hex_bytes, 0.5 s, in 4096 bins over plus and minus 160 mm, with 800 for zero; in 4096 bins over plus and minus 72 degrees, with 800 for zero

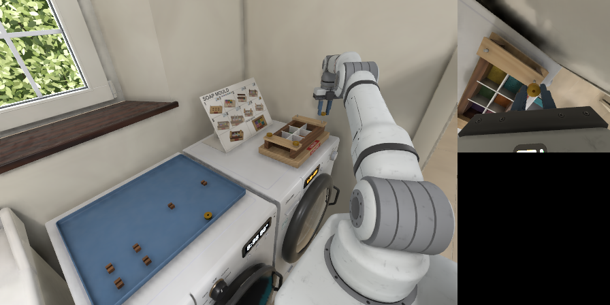R 438 426 970, 0 100 -1, 100 0 -4, 27. Base. Camera 1424, -4 54 84, 100 7 0

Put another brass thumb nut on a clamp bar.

7EC80F93F800800800FFF800800800
